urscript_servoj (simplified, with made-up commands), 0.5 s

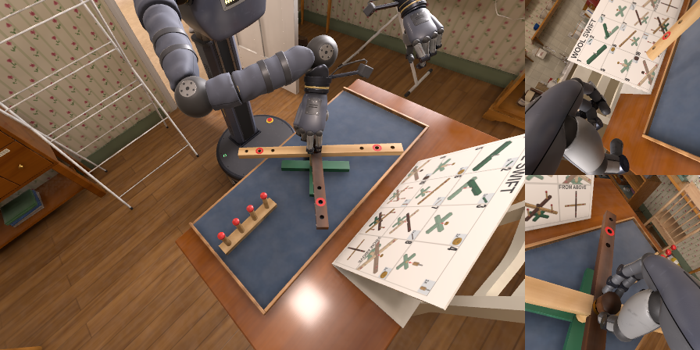R joints 66 22 -74 90 34 -114 116, 579 -141 134, 3 2 -100, 49 -87 0, 23, tips 15 27 124, 24 64 125, 6 66 125, -10 43 56, -22 42 51. L joints 70 58 -79 101 57 -33 10, 629 221 185, 38 -1 -93, -71 65 -29, 22, tips 16 -21 107, 17 -72 108, 6 -43 74, -10 -40 66, -22 -39 59. Torso joints 677. Base. Camera 835 -472 659, -47 26 -85, 66 73 -14
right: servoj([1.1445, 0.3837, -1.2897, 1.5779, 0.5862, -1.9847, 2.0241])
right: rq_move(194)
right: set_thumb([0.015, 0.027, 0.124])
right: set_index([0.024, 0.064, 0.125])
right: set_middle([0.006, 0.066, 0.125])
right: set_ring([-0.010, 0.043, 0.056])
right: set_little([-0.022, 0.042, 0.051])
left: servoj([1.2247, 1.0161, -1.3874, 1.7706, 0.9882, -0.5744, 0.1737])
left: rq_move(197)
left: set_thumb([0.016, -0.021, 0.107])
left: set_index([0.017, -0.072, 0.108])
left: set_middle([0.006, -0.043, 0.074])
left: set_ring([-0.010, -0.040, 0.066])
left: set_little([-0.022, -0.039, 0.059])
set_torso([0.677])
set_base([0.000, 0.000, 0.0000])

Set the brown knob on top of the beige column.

right: servoj([1.2117, 0.4690, -1.3929, 1.6703, 0.6524, -1.8311, 1.8726])
right: rq_move(183)
right: set_thumb([0.015, 0.024, 0.124])
right: set_index([0.024, 0.067, 0.126])
right: set_middle([0.006, 0.068, 0.125])
right: set_little([-0.022, 0.042, 0.050])
left: servoj([1.2245, 1.0158, -1.3871, 1.7717, 0.9867, -0.5752, 0.1752])
left: set_little([-0.021, -0.039, 0.059])
set_base([0.000, 0.000, -0.0001])
